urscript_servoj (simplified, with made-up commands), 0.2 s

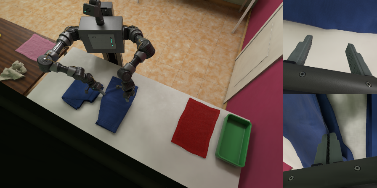R joints 99 21 -112 112 -38 -15 24, 522 -6 37, 27 51 -82, -38 -72 -57, 2. L joints 118 20 -124 80 -71 30 -150, 606 233 136, 0 0 -100, -89 46 0, 65. Torso joints 624. Base. Camera 1158 307 1272, -45 2 -89, 2 100 1
right: servoj([1.7299, 0.3675, -1.9574, 1.9574, -0.6564, -0.2540, 0.4132])
right: rq_move(250)
left: servoj([2.0559, 0.3407, -2.1706, 1.3960, -1.2309, 0.5231, -2.6125])
left: rq_move(105)
set_torso([0.624])
set_base([0.000, 0.000, 0.0000])

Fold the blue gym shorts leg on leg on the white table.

right: servoj([1.7079, 0.3827, -1.9588, 1.9700, -0.6282, -0.2895, 0.3855])
right: rq_move(255)
left: servoj([2.0560, 0.3397, -2.1706, 1.3956, -1.2312, 0.5233, -2.6122])
set_base([0.000, 0.000, 0.0001])
